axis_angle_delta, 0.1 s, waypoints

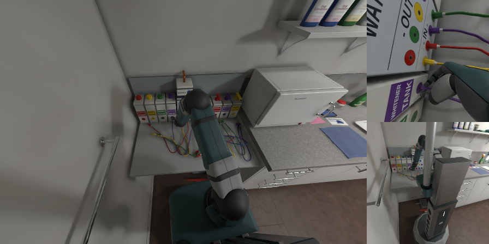R 706 132 904, 76 57 -33, 6 -56 -83, 1, tips 15 37 123, 17 61 125, 6 45 62. Base. Head -10 49. Camera 16 160 1661, 64 -11 -76, -17 -99 0

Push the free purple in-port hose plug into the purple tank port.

position: -0.1 0.1 0.1; rotation: 0.44 -0.75 0.49 0.5; gripper: 0.4; thumb: 0.0 -0.3 0.0; index: -0.1 0.3 0.0; middle: 0.0 0.0 0.1
base: 0.0 0.0 0.0
head: -0.1 0.0
